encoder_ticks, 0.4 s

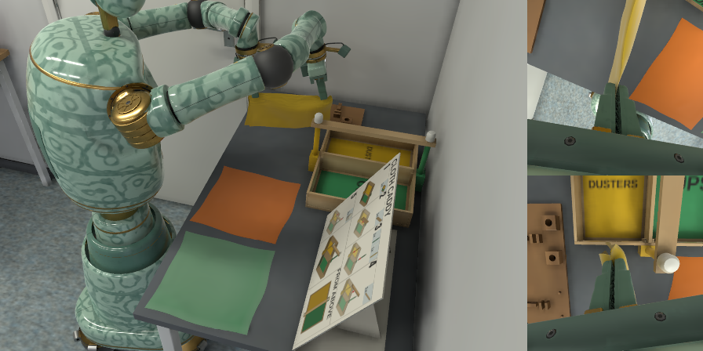R joints 121 17 -113 72 -109 93 -128, 630 -135 228, 23 -13 -97, -48 -88 0, 2. L joints 99 7 -76 97 127 -124 103, 454 -42 229, 11 -6 -99, -48 -88 0, 3. Torso joints 269. Base. Camera -40 -1142 971, 32 68 -66, 90 -43 0
3425,2244,760,2872,808,3111,596,2,3178,2127,1179,3147,3493,638,3219,3,269,0,0,2048

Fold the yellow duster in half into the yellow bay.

3425,2244,760,2872,808,3111,596,5,3178,2127,1179,3146,3493,638,3219,5,269,22,-7,2050
